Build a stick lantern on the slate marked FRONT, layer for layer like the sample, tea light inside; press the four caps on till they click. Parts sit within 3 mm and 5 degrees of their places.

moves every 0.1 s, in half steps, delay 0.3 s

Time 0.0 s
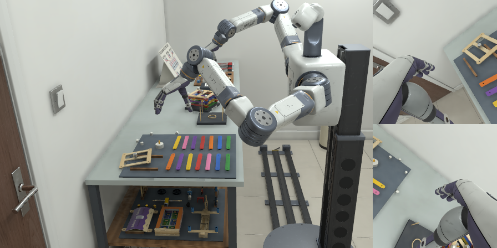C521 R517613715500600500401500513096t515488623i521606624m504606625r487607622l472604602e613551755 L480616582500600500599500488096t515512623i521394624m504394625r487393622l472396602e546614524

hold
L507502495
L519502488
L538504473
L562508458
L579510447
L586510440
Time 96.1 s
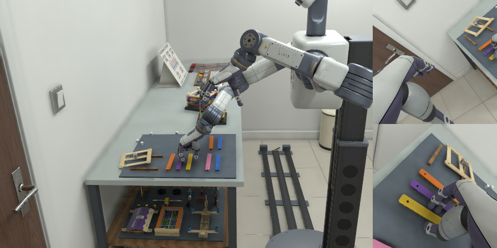C521 R491685614500600500401500510024t515527625i524566626m506566626r490540566l478539559e551623687 L521600545500600500598500480096t515512623i521394624m504394625r487393622l472396602e604573485

Rt500506500i500494500m500494500
hold
Rt500507500i500493500m500494500
Rt501507499i500493499m500494499
Rt501504499i500497499m500498499
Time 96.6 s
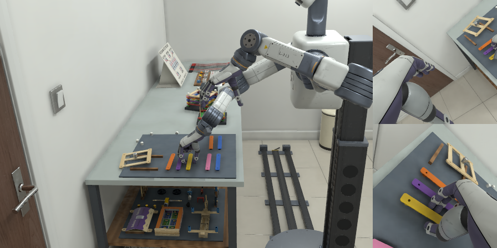C521 R491687614500600500401500510023t515527625i524566626m506565626r490540566l478539559e551624686 L521600545500600500598500480096t515512623i521394624m504394625r487393622l472396602e604573485

Rt501506498r500500499l501500499
Rr500500498l501500498
R500500502r500500497
R500498500m500498499
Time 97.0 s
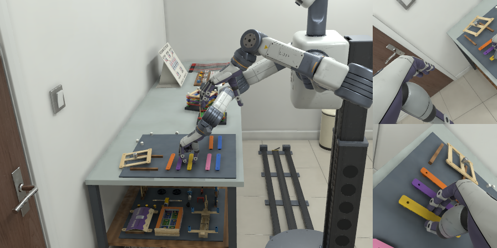C521 R491686614500600500400500510015t515530625i524560626m506560626r490540566l478539559e551624686 L521600545500600500598500480096t515512623i521394624m504394625r487393622l472396602e604573485

R500496500
R500494500
hold
hold
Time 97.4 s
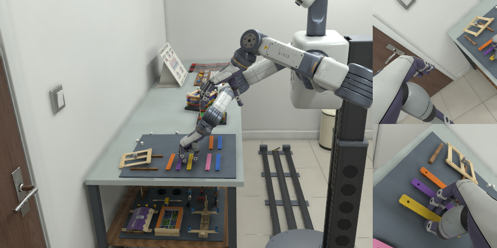C521 R491687614500600500401500510015t515531625i524561626m506561626r490540564l479539557e551624686 L521600545500600500598500480096t515512623i521394624m504394625r487393622l472396602e604573485

hold
R500484500
R499466504
R501444523
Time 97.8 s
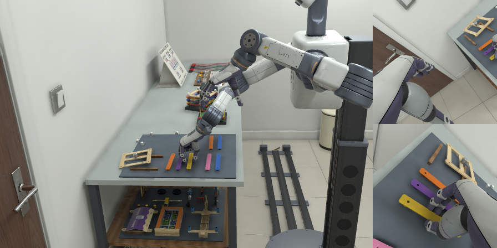C521 R491686614500600500401500510015t515531625i524561626m506561626r490540563l479539557e551624687 L521600545500600500598500480096t515512623i521394624m504394625r487393622l472396602e604573485

R506434548
R510442578e502470580
R512464599e513476595
R512476609e524482599
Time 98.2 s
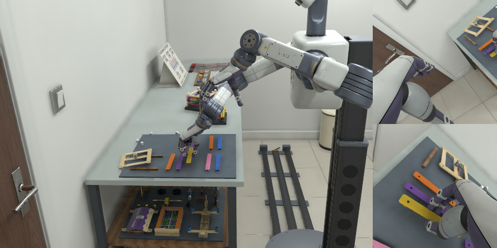C521 R491678617500600500401500510015t515531625i524561626m506561626r490540563l479539557e550622689 L521600545500600500598500480096t515512623i521394624m504394625r487393622l472396602e604573485

R513480611500502498500e532484599
R513478611e537480596
R514480609e544480593
R514478609e549478590
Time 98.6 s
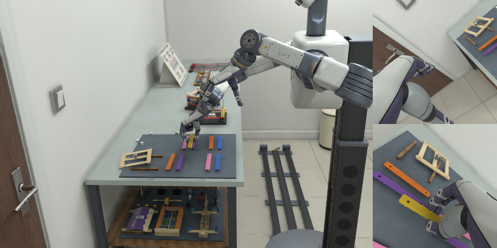C521 R494670637500600500401500510015t515531625i524561626m506561626r490540563l479539557e553617708 L521600545500600500598500480096t515512623i521394624m504394625r487393622l472396602e604573485

R514480609e554478585
R513480611e558474582
R512480609500502500500e560472574
R512478609e565472571
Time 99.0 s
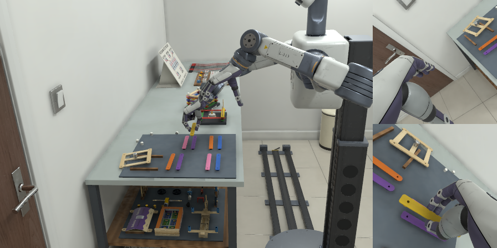C521 R497666660500600500401500511015t515531625i524561626m506561626r490540563l479539557e562613727 L521600545500600500598500480096t515512623i521394624m504394625r487393622l472396602e604573485

R514478609e568472565
R514480609e571472560
R514482609e569472551
R514484609e568472545
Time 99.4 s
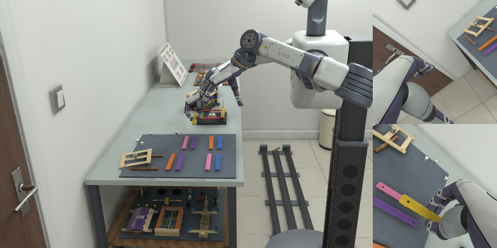C521 R499661682500600500401500512015t515531625i524561626m506561626r490540563l479539557e574607743 L521600545500600500598500480096t515512623i521394624m504394625r487393622l472396602e604573485

R513484611
R513488613502502500500
R513490613
R515494612
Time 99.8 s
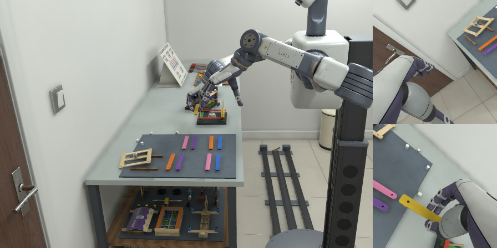C521 R503658705500600500401500512015t515531625i524561626m506561626r490540563l479539557e589602754 L521600545500600500598500480096t515512623i521394624m504394625r487393622l472396602e604573485

R513494613
R514494609
R512496601
R510508570e525486507
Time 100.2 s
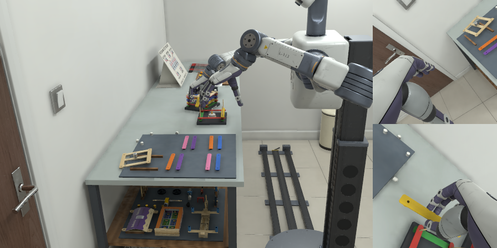C521 R505656728500600500401500513015t515531625i524561626m506561626r490540563l479539557e602598760 L521600545500600500598500480096t515512623i521394624m504394625r487393622l472396602e604573485

R504520540500502500500
R501516515
hold
hold
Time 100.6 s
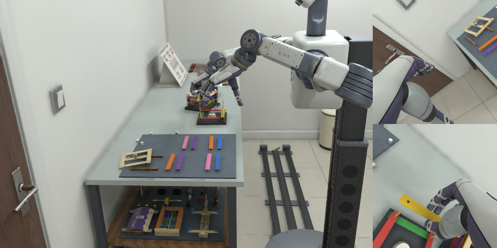C521 R508656745500600500401500513015t515531625i524561626m506561626r490540563l479539557e611595763 L521600545500600500598500480096t515512623i521394624m504394625r487393622l472396602e604573485

hold
hold
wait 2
R498502498
hold
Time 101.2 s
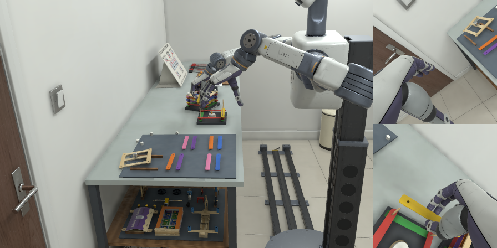C521 R508658746500600500401500514015t515531625i524561626m506561626r490540563l479539557e611595763 L521600545500600500598500480096t515512623i521394624m504394625r487393622l472396602e604573485

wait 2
R506508499498498502500
R511516496
R511518498
R504516499
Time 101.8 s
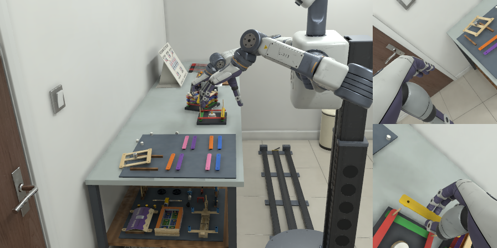C521 R508658746500600500401500514015t515531625i524561626m506561626r490540563l479539557e611595763 L521600545500600500598500480096t515512623i521394624m504394625r487393622l472396602e604574485

R500512500
R498510500
hold
hold
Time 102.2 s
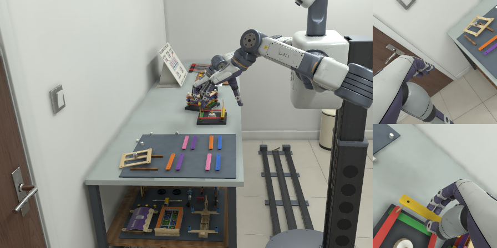C521 R509661745499600499401499513015t515531625i524561626m506561626r490540563l479539557e612595763 L521600545500600500598500480096t515512623i521394624m504394625r487393622l472396602e604573485

hold
R502502500
R502504500
R500506500
R500506500
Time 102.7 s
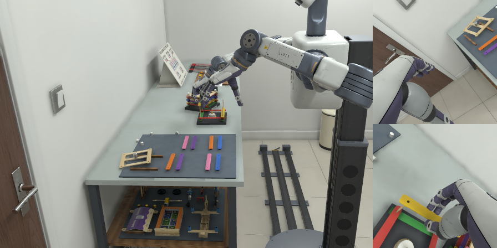C521 R509662746499600499401500513015t515531625i524561626m506561626r490540563l479539557e612596763 L521600545500600500598500480096t515512623i521394624m504394625r487393622l472396602e604573485

R500508500
R500510500
R500522500
R500536500
